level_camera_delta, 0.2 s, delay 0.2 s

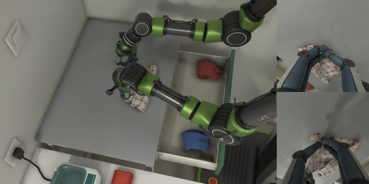R -125 1075 794, -8 100 2, 92 6 39, 0, tips 0 -9 145, 12 3 146, -12 5 147. L -133 1075 638, -7 100 3, -66 -6 75, 0, tips 0 8 142, 12 3 143, -12 4 144. Base. Camera 1277, -6 85 52, 100 7 0

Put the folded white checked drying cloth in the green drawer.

R497489500500500502500t500525486i500481490m500481490 L498489501499504504501t500485492i500511494m500514491
